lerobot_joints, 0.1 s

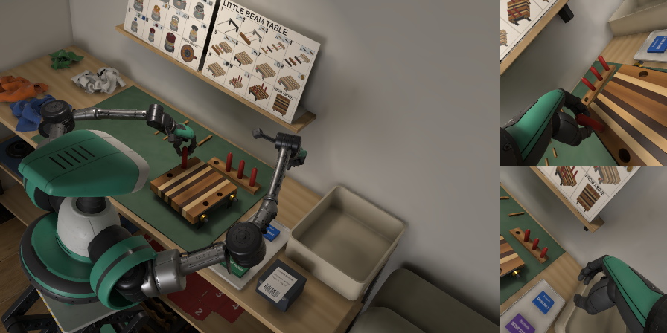R joints 121 32 -90 65 96 -72 10, 658 -134 1140, 0 0 -100, 90 43 0, 26, tips 15 26 125, 24 68 126, 7 67 125, -10 40 66, -21 39 60. L joints 90 70 -72 116 67 -68 38, 538 241 985, 5 1 -100, -98 19 -5, 13, tips 15 -31 124, 23 -60 125, 6 -59 126, -10 -43 55, -22 -42 50. Torso joints 214. Base. Camera -320 -886 2232, 55 50 -67, 76 -64 14
{"right_j1.pos": 120.8, "right_j2.pos": 31.6, "right_j3.pos": -89.7, "right_j4.pos": 65.2, "right_j5.pos": 95.8, "right_j6.pos": -71.8, "right_j7.pos": 10.5, "right_grip.pos": 27, "right_thumb_x.pos": 15.0, "right_thumb_y.pos": 26.4, "right_thumb_z.pos": 124.5, "right_index_x.pos": 24.0, "right_index_y.pos": 67.6, "right_index_z.pos": 125.9, "right_middle_x.pos": 6.6, "right_middle_y.pos": 67.4, "right_middle_z.pos": 125.3, "right_ring_x.pos": -9.8, "right_ring_y.pos": 39.9, "right_ring_z.pos": 66.0, "right_little_x.pos": -21.4, "right_little_y.pos": 39.1, "right_little_z.pos": 59.8, "left_j1.pos": 89.7, "left_j2.pos": 69.9, "left_j3.pos": -71.7, "left_j4.pos": 116.4, "left_j5.pos": 66.8, "left_j6.pos": -67.9, "left_j7.pos": 37.7, "left_grip.pos": 13, "left_thumb_x.pos": 14.7, "left_thumb_y.pos": -31.3, "left_thumb_z.pos": 124.2, "left_index_x.pos": 23.3, "left_index_y.pos": -59.9, "left_index_z.pos": 125.0, "left_middle_x.pos": 6.0, "left_middle_y.pos": -58.7, "left_middle_z.pos": 125.6, "left_ring_x.pos": -9.9, "left_ring_y.pos": -42.9, "left_ring_z.pos": 55.5, "left_little_x.pos": -22.0, "left_little_y.pos": -42.0, "left_little_z.pos": 50.4, "t1.pos": 214.2, "forward.pos": 0.0, "left.pos": 0.0, "turn_left.pos": 0.0}

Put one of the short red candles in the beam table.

{"right_j1.pos": 120.8, "right_j2.pos": 31.6, "right_j3.pos": -89.7, "right_j4.pos": 65.2, "right_j5.pos": 95.8, "right_j6.pos": -71.8, "right_j7.pos": 10.5, "right_grip.pos": 27, "right_thumb_x.pos": 15.0, "right_thumb_y.pos": 26.5, "right_thumb_z.pos": 124.5, "right_index_x.pos": 24.0, "right_index_y.pos": 67.7, "right_index_z.pos": 125.9, "right_middle_x.pos": 6.6, "right_middle_y.pos": 68.3, "right_middle_z.pos": 125.2, "right_ring_x.pos": -9.9, "right_ring_y.pos": 40.1, "right_ring_z.pos": 65.4, "right_little_x.pos": -21.3, "right_little_y.pos": 39.1, "right_little_z.pos": 59.9, "left_j1.pos": 89.0, "left_j2.pos": 70.0, "left_j3.pos": -72.0, "left_j4.pos": 116.5, "left_j5.pos": 66.1, "left_j6.pos": -67.2, "left_j7.pos": 38.0, "left_grip.pos": 0, "left_thumb_x.pos": 15.8, "left_thumb_y.pos": -44.4, "left_thumb_z.pos": 120.3, "left_index_x.pos": 21.7, "left_index_y.pos": -52.7, "left_index_z.pos": 122.9, "left_middle_x.pos": 5.8, "left_middle_y.pos": -53.0, "left_middle_z.pos": 123.4, "left_ring_x.pos": -10.1, "left_ring_y.pos": -42.7, "left_ring_z.pos": 55.6, "left_little_x.pos": -21.3, "left_little_y.pos": -41.2, "left_little_z.pos": 50.9, "t1.pos": 214.2, "forward.pos": 0.0, "left.pos": 0.0, "turn_left.pos": 0.0}
